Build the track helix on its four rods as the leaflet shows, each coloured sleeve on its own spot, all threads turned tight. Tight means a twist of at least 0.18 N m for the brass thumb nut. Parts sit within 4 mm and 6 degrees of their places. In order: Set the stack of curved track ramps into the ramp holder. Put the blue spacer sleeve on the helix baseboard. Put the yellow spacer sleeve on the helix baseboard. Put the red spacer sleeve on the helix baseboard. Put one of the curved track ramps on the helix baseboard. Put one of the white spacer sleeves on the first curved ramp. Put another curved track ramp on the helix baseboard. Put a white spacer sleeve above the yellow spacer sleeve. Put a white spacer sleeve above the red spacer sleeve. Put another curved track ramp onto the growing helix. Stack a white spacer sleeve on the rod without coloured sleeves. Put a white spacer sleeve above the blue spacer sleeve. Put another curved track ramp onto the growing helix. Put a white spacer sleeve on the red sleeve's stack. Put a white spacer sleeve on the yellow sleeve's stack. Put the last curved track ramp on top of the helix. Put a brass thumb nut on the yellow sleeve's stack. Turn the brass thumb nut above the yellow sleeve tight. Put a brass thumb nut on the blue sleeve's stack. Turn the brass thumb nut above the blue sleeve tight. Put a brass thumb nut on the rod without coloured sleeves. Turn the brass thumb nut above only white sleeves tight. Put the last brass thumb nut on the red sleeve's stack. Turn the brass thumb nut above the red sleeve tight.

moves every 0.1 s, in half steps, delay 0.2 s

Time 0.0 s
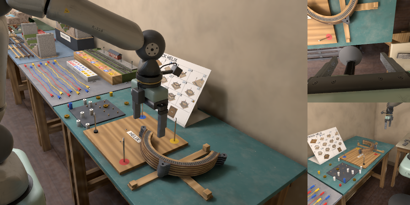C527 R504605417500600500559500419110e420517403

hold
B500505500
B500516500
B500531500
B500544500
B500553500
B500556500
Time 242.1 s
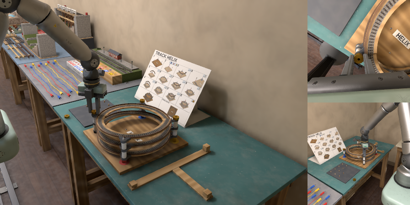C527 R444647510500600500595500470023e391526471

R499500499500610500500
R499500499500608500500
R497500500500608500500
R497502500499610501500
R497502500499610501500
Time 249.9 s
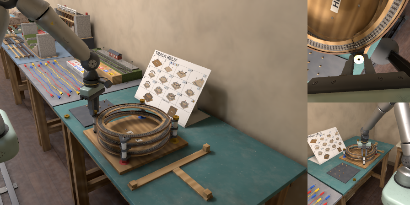C527 R444647510500600500450500413023e386524483

R497502500501608501500
R499502501500610500500
R499502501500610500500
R499502501500608500500
R499502501500602500500
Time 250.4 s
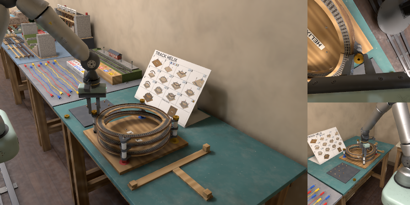C527 R444647510500600500400500500023e384524488

R499502501500578500500
R499502501500548500511
R499502501500522500500
hold
R501500499
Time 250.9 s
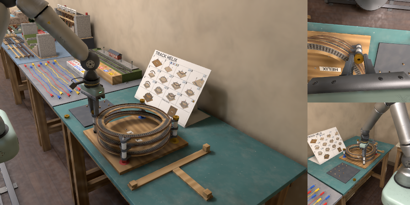C527 R444647510500600500430500572023e382524493

R501500499500492500500
R500500500500454500500
R500500500500412500500
R500500500500394500500
R500500500500392500500e513498474
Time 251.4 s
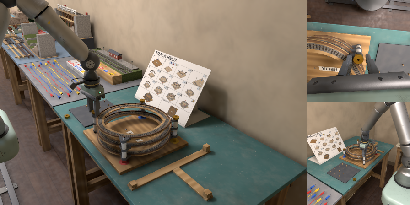C527 R443647510500600500422500563034e382525492

R500498500500392500500
R501498499500390500500
R500500500500390500500
R500500500500392500500
R500500500500392500500
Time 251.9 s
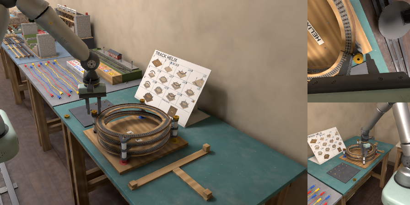C527 R443647510500600500406500465034e385524486

R500500500500392500500
R500502500500392500500
R500500500499390501500
R500500500499390501500e513504474
R500500500500392500500
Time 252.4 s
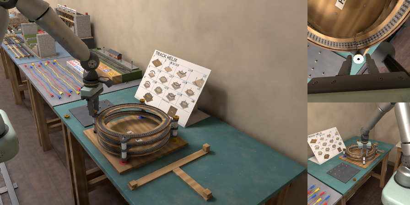C527 R443647510500600500493500400034e387524480

R500500500501392501500
R500500500500392500500
R500500500500392500500
R500500500500390500500
R500500500500390500500
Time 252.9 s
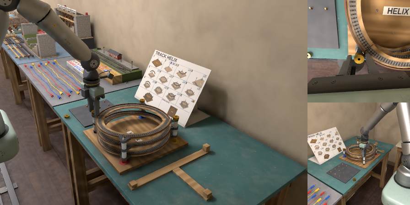C527 R444647510500600500582500443034e390525473

R500500500500392500500
R500500500500392500500e518510465
R500500500500392500500
R500502500500392500500
R500500500500390500500
